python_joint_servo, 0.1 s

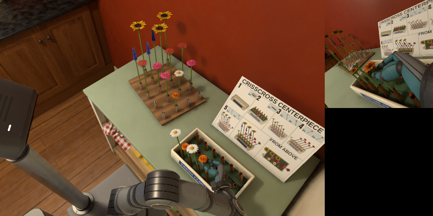R joints 47 24 1 116 68 81 -63, 402 -73 144, -10 91 -41, 100 9 -4, 0, tips 13 32 105, 14 46 106, 5 37 57. Torso joints 540. Base. Camera 47 -222 1017, 38 44 -81, 75 -66 -1
arm.servo_j([0.813, 0.411, 0.025, 2.021, 1.180, 1.421, -1.101])
arm.gripper.move(0.000)
arm.move_thumb(0.013, 0.032, 0.105)
arm.move_index(0.014, 0.046, 0.106)
arm.move_middle(0.005, 0.037, 0.057)
torso.move(0.540)
base.move(0.000, 0.000, 0.000)

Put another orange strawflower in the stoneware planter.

arm.servo_j([0.822, 0.481, 0.018, 1.995, 1.175, 1.413, -1.147])
arm.move_thumb(0.013, 0.036, 0.103)
arm.move_index(0.014, 0.042, 0.105)
